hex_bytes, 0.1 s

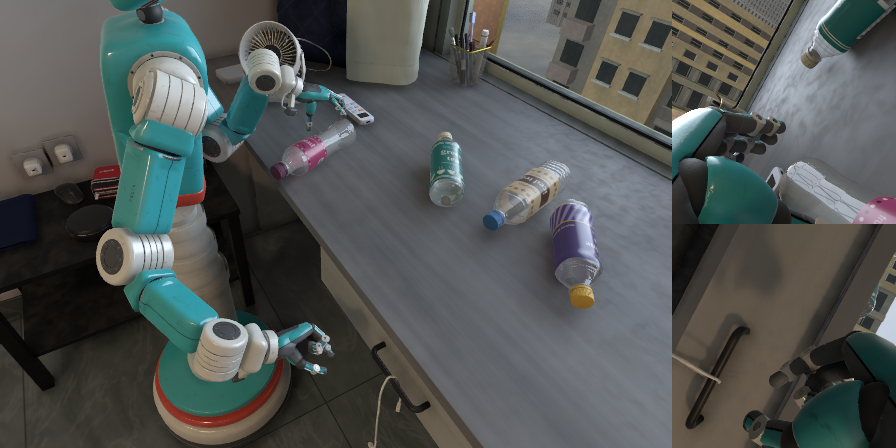R -12 589 354, 78 56 -28, 34 0 94, 10, tips 10 16 82, 10 45 83, 4 28 49, -6 27 44, -14 26 39. L -18 447 813, 24 96 14, -91 27 -33, 63, tips 10 8 81, 14 -69 82, 3 -70 83, -8 -70 80, -19 -69 68. Camera 1309, 0 67 74, 100 -1 0

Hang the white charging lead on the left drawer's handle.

done
